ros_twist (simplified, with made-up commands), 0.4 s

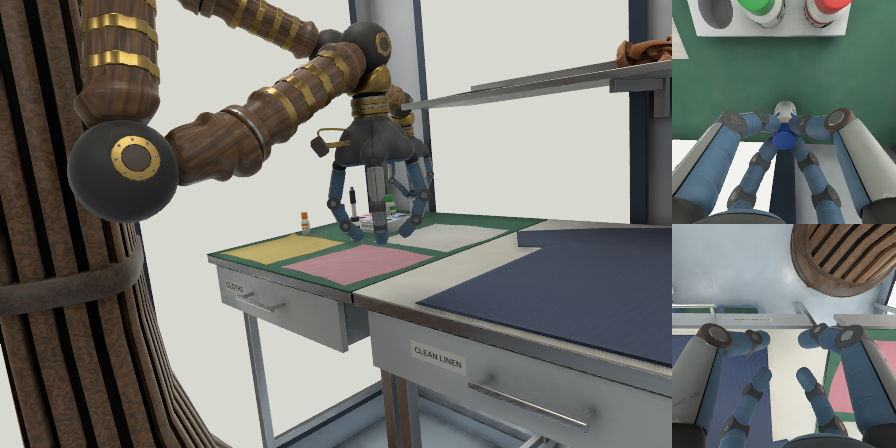R 379 -220 929, 0 0 -100, 41 91 0, 55, tips 0 -37 179, 37 0 179, 0 37 179, -37 0 179. L 808 501 883, 6 -3 -100, -91 41 -7, 23, tips 0 21 177, 21 0 178, 0 -21 177, -21 1 178. Base. Camera 70 -956 1083, 30 94 -17, 94 -32 -11

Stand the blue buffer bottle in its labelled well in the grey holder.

right_twist: {linear: {x: 0.000, y: 0.000, z: 0.000}, angular: {x: 0.00, y: 0.00, z: 0.00}}
right_gripper: {position: 0.054}
right_thumb: {thumb_x: 0.000, thumb_y: 0.000, thumb_z: 0.000}
right_index: {index_x: 0.000, index_y: 0.000, index_z: 0.000}
right_middle: {middle_x: 0.000, middle_y: 0.000, middle_z: 0.000}
right_ring: {ring_x: 0.000, ring_y: 0.000, ring_z: 0.000}
left_twist: {linear: {x: -0.003, y: -0.004, z: 0.044}, angular: {x: 0.00, y: 0.00, z: 0.00}}
left_gripper: {position: 0.008}
left_thumb: {thumb_x: 0.000, thumb_y: 0.000, thumb_z: 0.000}
left_index: {index_x: 0.000, index_y: 0.000, index_z: 0.000}
left_middle: {middle_x: 0.000, middle_y: 0.000, middle_z: 0.000}
left_ring: {ring_x: 0.000, ring_y: 0.000, ring_z: 0.000}
cmd_vel: {linear: {x: 0.000, y: 0.000}, angular: {z: 0.000}}
